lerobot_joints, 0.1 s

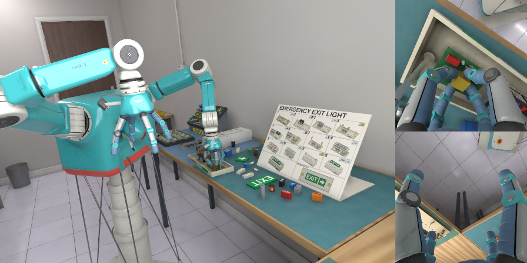R joints 96 95 -69 110 114 -101 -11, 383 -395 311, 0 1 -100, 64 77 1, 126, tips 0 -73 123, 72 0 123, 0 72 123, -72 0 123. L joints 110 40 -125 109 -79 44 -73, 413 163 30, 0 3 -100, -87 -49 -1, 21, tips 0 15 123, 14 0 122, 0 -19 123, -16 0 123. Torso joints 375. Base. Camera 718 -957 486, -30 92 -25, 95 29 -11
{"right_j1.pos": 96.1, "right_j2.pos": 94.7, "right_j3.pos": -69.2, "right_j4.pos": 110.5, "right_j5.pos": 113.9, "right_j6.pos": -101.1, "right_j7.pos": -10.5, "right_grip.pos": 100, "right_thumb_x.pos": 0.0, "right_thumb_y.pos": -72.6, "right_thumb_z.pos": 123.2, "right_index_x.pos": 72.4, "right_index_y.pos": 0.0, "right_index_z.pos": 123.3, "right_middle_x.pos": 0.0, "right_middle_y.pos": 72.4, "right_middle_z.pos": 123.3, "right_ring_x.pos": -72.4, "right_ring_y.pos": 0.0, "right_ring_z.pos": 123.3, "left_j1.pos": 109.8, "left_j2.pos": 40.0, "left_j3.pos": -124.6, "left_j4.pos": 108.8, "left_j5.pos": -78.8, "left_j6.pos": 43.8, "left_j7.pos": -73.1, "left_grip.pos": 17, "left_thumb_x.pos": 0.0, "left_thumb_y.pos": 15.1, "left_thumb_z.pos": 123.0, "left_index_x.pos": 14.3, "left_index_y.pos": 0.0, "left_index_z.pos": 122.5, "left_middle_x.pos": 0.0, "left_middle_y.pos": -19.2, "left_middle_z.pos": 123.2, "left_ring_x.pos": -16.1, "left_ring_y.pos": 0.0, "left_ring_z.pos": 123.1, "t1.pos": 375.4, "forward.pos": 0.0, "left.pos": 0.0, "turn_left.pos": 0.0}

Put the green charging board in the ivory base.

{"right_j1.pos": 96.2, "right_j2.pos": 94.7, "right_j3.pos": -69.2, "right_j4.pos": 110.5, "right_j5.pos": 113.9, "right_j6.pos": -101.1, "right_j7.pos": -10.5, "right_grip.pos": 100, "right_thumb_x.pos": 0.0, "right_thumb_y.pos": -72.5, "right_thumb_z.pos": 123.2, "right_index_x.pos": 72.3, "right_index_y.pos": 0.0, "right_index_z.pos": 123.3, "right_middle_x.pos": 0.0, "right_middle_y.pos": 72.3, "right_middle_z.pos": 123.3, "right_ring_x.pos": -72.3, "right_ring_y.pos": 0.0, "right_ring_z.pos": 123.3, "left_j1.pos": 109.7, "left_j2.pos": 40.0, "left_j3.pos": -124.6, "left_j4.pos": 108.8, "left_j5.pos": -78.9, "left_j6.pos": 43.8, "left_j7.pos": -73.0, "left_grip.pos": 5, "left_thumb_x.pos": 0.0, "left_thumb_y.pos": 6.6, "left_thumb_z.pos": 119.0, "left_index_x.pos": 2.3, "left_index_y.pos": 0.0, "left_index_z.pos": 116.0, "left_middle_x.pos": -0.5, "left_middle_y.pos": -5.2, "left_middle_z.pos": 116.7, "left_ring_x.pos": -2.1, "left_ring_y.pos": 0.0, "left_ring_z.pos": 116.1, "t1.pos": 375.3, "forward.pos": -0.2, "left.pos": 0.0, "turn_left.pos": 0.0}
